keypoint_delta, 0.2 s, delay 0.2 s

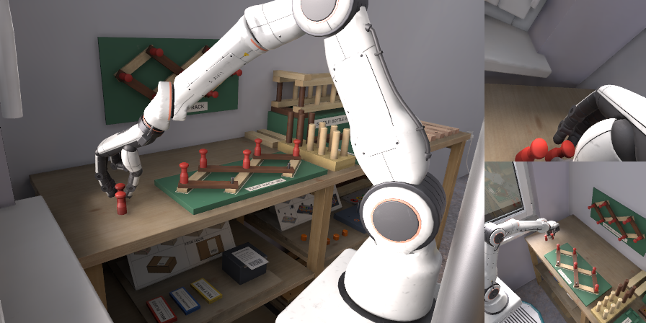R -307 402 877, -6 99 12, -97 -9 21, 19, tips 22 46 176, 34 86 178, 9 85 178, -14 57 94, -30 55 84. Base. Camera 444, 1 34 94, 100 -3 0

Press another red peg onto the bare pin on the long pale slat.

R500500500487499503514501497t499506500i500492500m500492500l500500500 B500500500
